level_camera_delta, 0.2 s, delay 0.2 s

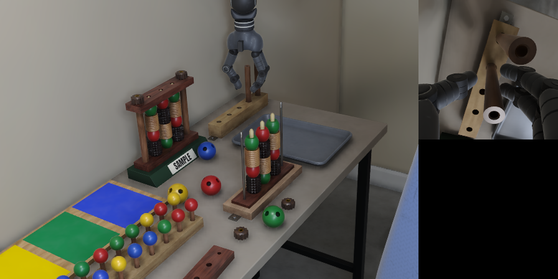R 66 739 1790, -1 100 0, 93 1 -36, 31, tips 0 -27 177, 15 26 178, -15 27 178. Base. Camera 840, -3 46 89, 100 7 0

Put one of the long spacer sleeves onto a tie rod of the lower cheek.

R500500500500500500486t500508500i500492500m500494500 B500500500
